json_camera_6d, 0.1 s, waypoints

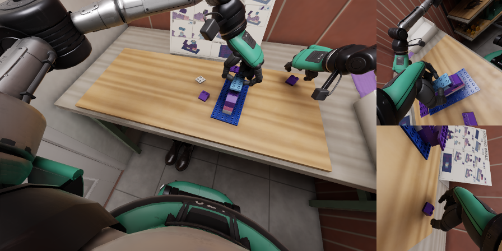R 410 -194 496, 48 3 88, -66 -64 38, 32, tips 15 14 124, 15 79 125, 6 43 74, -10 40 66, -21 39 59. L 151 -130 408, 0 47 88, -91 -36 19, 16, tips 17 -26 106, 17 -68 108, 7 -45 65, -10 -42 57, -21 -42 52. Base. Camera 419, -4 -48 -87
{"right": {"position": [0.410, -0.194, 0.496], "rotation": [-0.577, 0.766, 0.284, -0.663, -0.642, 0.384], "gripper": 0.032, "thumb": [0.015, 0.014, 0.124], "index": [0.015, 0.079, 0.125], "middle": [0.006, 0.043, 0.074], "ring": [-0.010, 0.040, 0.066], "little": [-0.021, 0.039, 0.059]}, "left": {"position": [0.151, -0.130, 0.408], "rotation": [-0.405, 0.805, -0.433, -0.914, -0.358, 0.189], "gripper": 0.016, "thumb": [0.017, -0.026, 0.106], "index": [0.017, -0.068, 0.108], "middle": [0.007, -0.045, 0.065], "ring": [-0.010, -0.042, 0.057], "little": [-0.021, -0.042, 0.052]}, "base": [0.000, 0.000, 0.000]}

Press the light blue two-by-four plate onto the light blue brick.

{"right": {"position": [0.410, -0.194, 0.496], "rotation": [-0.575, 0.767, 0.285, -0.666, -0.641, 0.381], "gripper": 0.033, "thumb": [0.015, 0.014, 0.124], "index": [0.015, 0.080, 0.125], "middle": [0.006, 0.043, 0.074], "ring": [-0.010, 0.041, 0.066], "little": [-0.021, 0.039, 0.059]}, "left": {"position": [0.151, -0.129, 0.410], "rotation": [-0.405, 0.805, -0.434, -0.914, -0.359, 0.189], "gripper": 0.000, "thumb": [0.017, -0.030, 0.105], "index": [0.018, -0.065, 0.107], "middle": [0.007, -0.045, 0.065], "ring": [-0.010, -0.043, 0.057], "little": [-0.021, -0.042, 0.052]}, "base": [0.000, 0.000, 0.001]}
